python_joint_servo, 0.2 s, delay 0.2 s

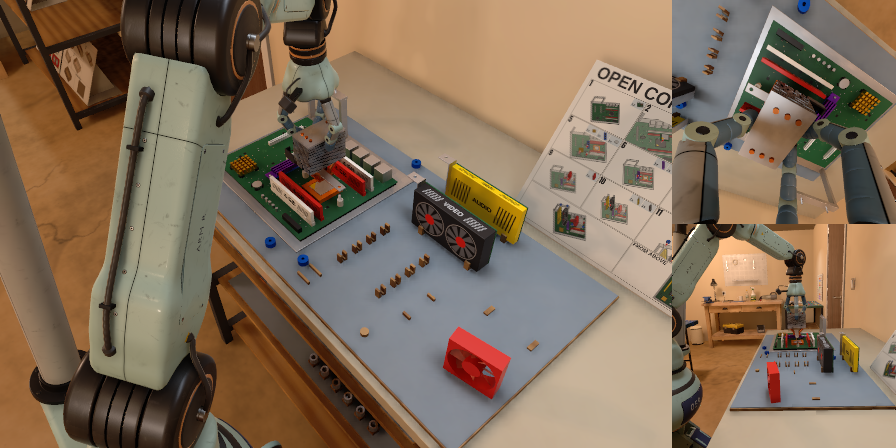R joints -37 21 84 -7 67 -51, 419 307 158, 1 -1 -100, 0 100 -1, 43, tips 0 -40 147, 17 18 142, -16 18 143. Torso joints 208. Base. Camera -29 -344 726, 42 56 -71, 78 -63 -4
arm.servo_j([-0.644, 0.364, 1.465, -0.125, 1.169, -0.885])
arm.gripper.move(0.043)
arm.move_thumb(0.000, -0.040, 0.147)
arm.move_index(0.017, 0.018, 0.142)
arm.move_middle(-0.016, 0.018, 0.143)
torso.move(0.208)
base.move(0.000, 0.000, 0.000)

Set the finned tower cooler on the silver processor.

arm.servo_j([-0.646, 0.368, 1.458, -0.116, 1.169, -0.894])
arm.gripper.move(0.028)
arm.move_thumb(0.000, -0.014, 0.139)
arm.move_index(0.009, 0.004, 0.137)
arm.move_middle(-0.008, 0.004, 0.137)
